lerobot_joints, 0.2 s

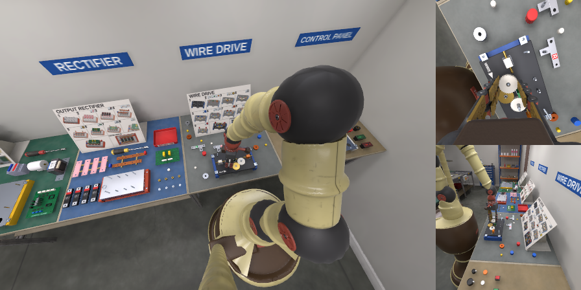R joints -5 -7 38 124 1 25 -65, 369 31 942, 0 0 -100, 94 -35 0, 43. Torso joints 254. Base. Camera 41 177 1730, 50 -12 -86, -23 -97 0
{"j1.pos": -4.8, "j2.pos": -6.7, "j3.pos": 37.7, "j4.pos": 123.9, "j5.pos": 0.7, "j6.pos": 25.0, "j7.pos": -65.3, "grip.pos": 32, "t1.pos": 254.2, "forward.pos": 0.0, "left.pos": 0.0, "turn_left.pos": 0.0}

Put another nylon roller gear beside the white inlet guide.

{"j1.pos": -5.0, "j2.pos": -6.6, "j3.pos": 37.7, "j4.pos": 123.8, "j5.pos": 0.5, "j6.pos": 25.0, "j7.pos": -64.9, "grip.pos": 26, "t1.pos": 254.2, "forward.pos": 0.1, "left.pos": 0.0, "turn_left.pos": 0.0}
